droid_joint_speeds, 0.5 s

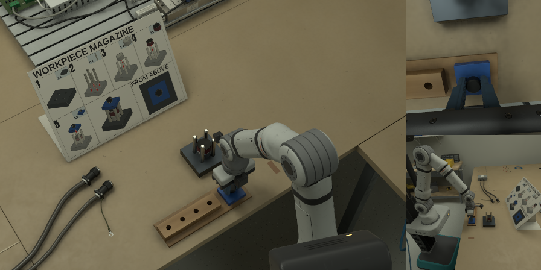R joints -4 17 129 0 35 -4, 451 26 40, 0 0 -100, 14 -99 0, 23. Torso joints 384. Camera -321 534 1702, 49 -26 -84, -44 -90 2

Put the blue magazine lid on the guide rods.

[0.00, -0.23, -0.22, 0.00, 0.45, 0.00, 0.98, 0.000]
